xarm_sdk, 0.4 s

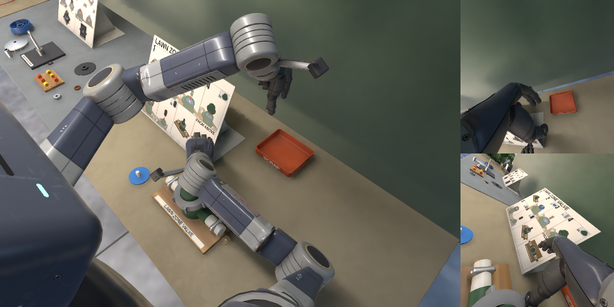R 509 137 109, 27 16 -95, 82 48 32, 96, tips 11 -11 122, 21 107 123, 4 108 124, -13 109 121, -28 104 102. L 569 -74 363, 0 0 -100, -100 0 0, 46, tips 15 -17 124, 24 -77 125, 7 -78 125, -10 -40 67, -21 -39 60. Base. Camera 57 -209 831, 56 28 -78, 41 -91 -4
right.set_servo_cartesian([509.3, 137.2, 109.0, 161.4, 0.0, 120.4])
right.set_gripper_position(850)
right.move_thumb(11.4, -11.2, 122.1)
right.move_index(20.6, 107.4, 123.3)
right.move_middle(4.1, 108.0, 124.2)
right.move_ring(-12.8, 108.7, 121.1)
right.move_little(-28.0, 104.3, 102.3)
left.set_servo_cartesian([569.4, -74.0, 362.7, 179.9, 0.1, -90.0])
left.set_gripper_position(406)
left.move_thumb(15.1, -16.5, 123.9)
left.move_index(23.8, -77.2, 125.1)
left.move_middle(6.7, -77.6, 124.8)
left.move_ring(-10.0, -40.2, 66.6)
left.move_little(-21.4, -39.0, 60.1)
base.move(0.0, 0.0, 0.0)

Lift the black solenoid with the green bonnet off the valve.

right.set_servo_cartesian([501.1, 163.7, 109.7, 161.0, 0.0, 118.4])
right.move_thumb(16.7, -9.6, 122.5)
right.move_middle(3.6, 108.0, 124.1)
right.move_ring(-12.7, 109.3, 120.7)
right.move_little(-28.2, 105.8, 101.8)
left.set_servo_cartesian([569.2, -73.0, 363.1, 179.9, 0.1, -90.0])
left.set_gripper_position(410)
left.move_thumb(15.2, -16.2, 123.9)
left.move_index(23.8, -77.2, 125.0)
left.move_middle(6.8, -77.8, 124.8)
left.move_ring(-10.0, -40.2, 66.7)
left.move_little(-20.7, -39.0, 59.7)
base.move(-0.3, -0.1, 0.0)
